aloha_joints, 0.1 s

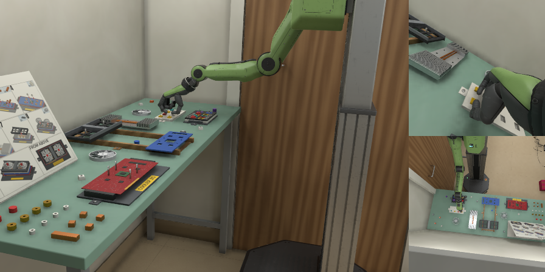R joints 20 -4 65 -42 2, 619 -105 24, 10 9 -99, 100 -2 10, 6, tips 18 32 107, 18 62 108, 7 44 74, -10 40 66. Torso joints 824. Base. Camera -4 1564 454, 26 -92 -28, -96 -28 3
[0.357, -0.069, 1.127, -0.738, 0.043, 0.07, 0.018, 0.032, 0.107, 0.018, 0.062, 0.108, 0.007, 0.044, 0.074, -0.010, 0.040, 0.066, 0.824, 0.000, 0.000, 0.000]

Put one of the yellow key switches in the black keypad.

[0.352, -0.068, 1.129, -0.729, 0.043, 0.06, 0.018, 0.032, 0.107, 0.018, 0.062, 0.109, 0.007, 0.044, 0.074, -0.010, 0.040, 0.066, 0.824, 0.000, 0.000, 0.000]
